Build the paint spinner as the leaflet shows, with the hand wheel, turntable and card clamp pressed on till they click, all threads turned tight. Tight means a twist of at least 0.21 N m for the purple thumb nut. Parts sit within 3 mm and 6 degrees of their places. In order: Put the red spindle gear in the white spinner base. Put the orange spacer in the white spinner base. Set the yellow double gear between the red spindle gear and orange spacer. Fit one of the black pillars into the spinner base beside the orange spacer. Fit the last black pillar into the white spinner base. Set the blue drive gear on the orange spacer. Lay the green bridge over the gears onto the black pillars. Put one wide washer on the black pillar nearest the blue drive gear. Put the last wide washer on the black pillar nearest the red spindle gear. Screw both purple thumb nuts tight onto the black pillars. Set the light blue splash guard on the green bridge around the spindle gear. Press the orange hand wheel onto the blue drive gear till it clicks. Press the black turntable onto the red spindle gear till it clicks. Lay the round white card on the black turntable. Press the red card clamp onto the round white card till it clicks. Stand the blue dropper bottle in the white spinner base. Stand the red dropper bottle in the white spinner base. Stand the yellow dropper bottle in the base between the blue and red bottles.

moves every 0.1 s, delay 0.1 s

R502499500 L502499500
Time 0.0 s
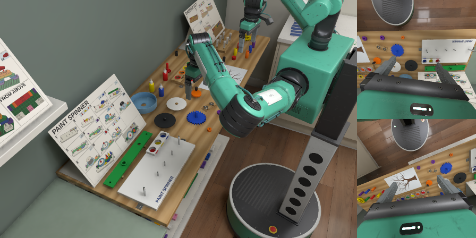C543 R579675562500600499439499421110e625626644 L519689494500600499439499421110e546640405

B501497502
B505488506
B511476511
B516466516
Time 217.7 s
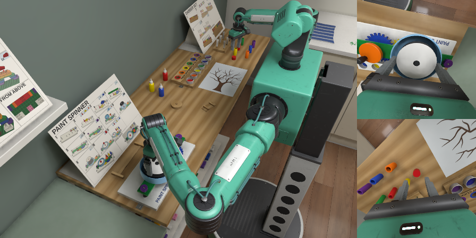C543 R590743677500600501421500438045e676678639 L478739439500600499456499410107e518682356

hold
L501503499
L501506499
L501506499
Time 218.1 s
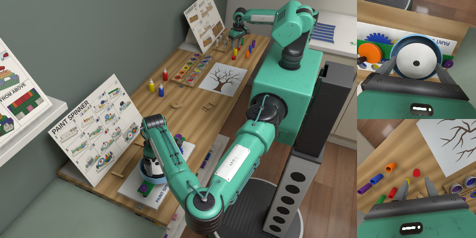C543 R590743677500600501421500438045e676678639 L479739439500600499456499410107e518682356

L500504499
L500502499
hold
hold
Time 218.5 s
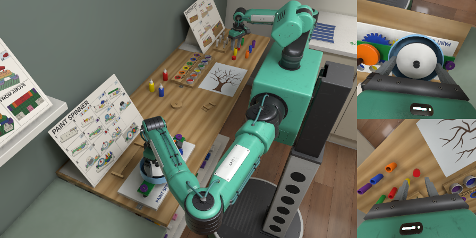C543 R590743677500600501421500438045e676678639 L478742439500600499456499410107e518683356

L501500500500500500503
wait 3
L501499499
hold
hold
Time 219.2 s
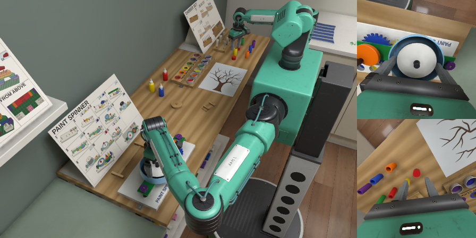C543 R590743677500600501421500438045e676678639 L479742439500600499456499410110e518683356

R501507499 L500488499
R501517499 L500477499
R501524499 L501476499
R501527499 L501481499
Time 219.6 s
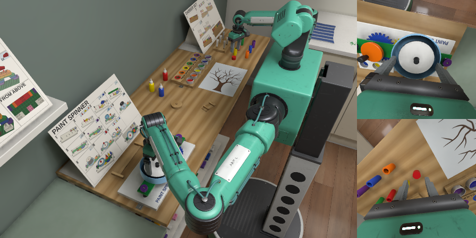C543 R590748677500600501421500438045e675678640 L478735439500600499457499410110e518682356

R501524499 L501489499
R500519499 L501496499
R500515499
R501510499
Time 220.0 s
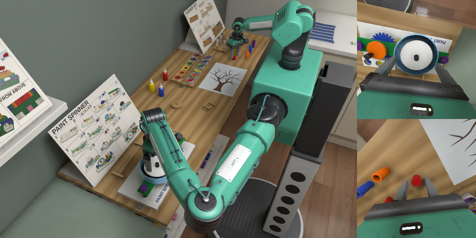C543 R590758676500600501421500438045e673679641 L479731439500600499457499410110e518682356

R501505499
hold
hold
R501499499500500500460
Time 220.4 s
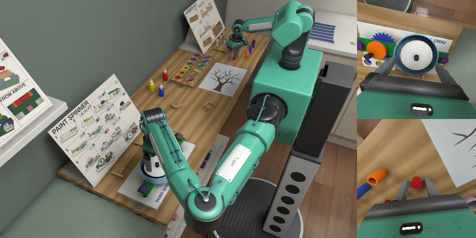C543 R590761676500600501421500438045e673680641 L479731439500600499457499410110e518682356

R501499499500500500460
R501499500500500500460
hold
hold
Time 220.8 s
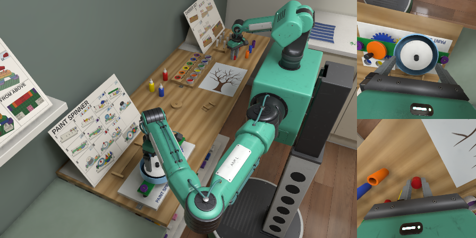C543 R590761677500600501421500438026e673680641 L479731439500600499457499410110e518682356

hold
R501487499
R501474499
R500462499
R500454499
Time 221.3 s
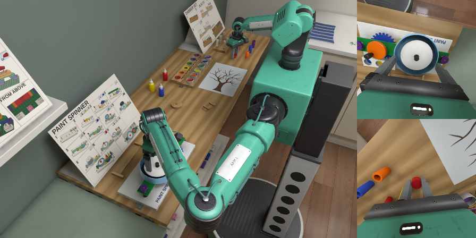C543 R590755677500600501421500438026e674679640 L479731439500600499457499410110e518682356

R501452499
R501455499
R501466499
R500478500
